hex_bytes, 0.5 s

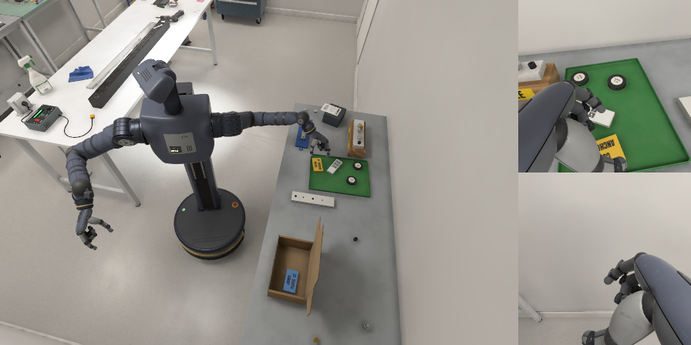R -634 1074 449, 56 77 -31, -48 0 -88, 47, tips 15 4 124, 15 89 126, 6 43 75, -10 40 66, -21 39 60. L 334 1150 957, 0 85 -53, -100 0 1, 45, tips 15 -6 124, 15 -87 126, 6 -44 74, -10 -40 66, -21 -39 59. Base. Camera 2126, 0 81 59, 100 -1 0

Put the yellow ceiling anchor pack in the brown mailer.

80080080080080080082F80080080080080080080080080080080080080080080052B6E88C381E8767B889C800800800800800800800800800800800800800800800800800800
